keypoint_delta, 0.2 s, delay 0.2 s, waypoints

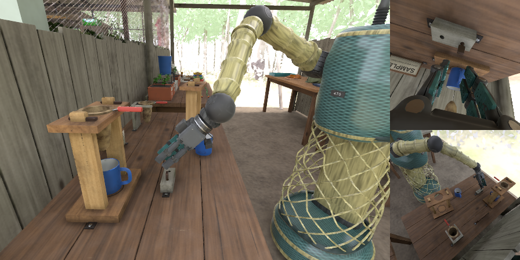R -88 307 551, -71 71 0, 0 0 -100, 34. Base. Camera 1187, 1 36 93, 100 -2 0

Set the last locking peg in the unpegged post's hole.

R500535500501500499501500499 B500500500
